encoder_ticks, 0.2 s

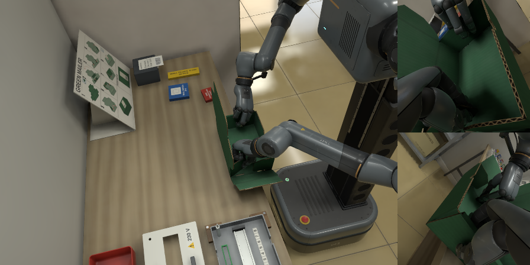R joints -1 50 -47 125 38 -42 -42, 402 -98 840, 37 -1 -93, 5 100 1, 9, tips 16 40 121, 25 61 125, 6 69 122, -13 41 60. L joints 3 44 -48 117 24 -45 -16, 444 101 832, 26 11 -96, -40 92 0, 0, tips 16 -39 123, 24 -53 126, 6 -52 123, -14 -43 56. Torso joints 752. Base. Camera 607 726 1776, -3 -65 -76, -98 18 -12
2040,2622,1517,3465,2476,1574,1567,9,16,40,121,25,61,125,6,69,122,-13,41,60,2085,2549,1507,3382,2324,1534,1869,0,16,-39,123,24,-53,126,6,-52,123,-14,-43,56,752,0,0,2048

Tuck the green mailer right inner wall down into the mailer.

2011,2637,1522,3461,2471,1648,1531,0,20,56,115,23,42,118,6,66,121,-13,42,60,2091,2546,1504,3373,2330,1531,1868,0,22,-74,104,22,-30,115,6,-38,115,-14,-43,56,752,0,0,2048
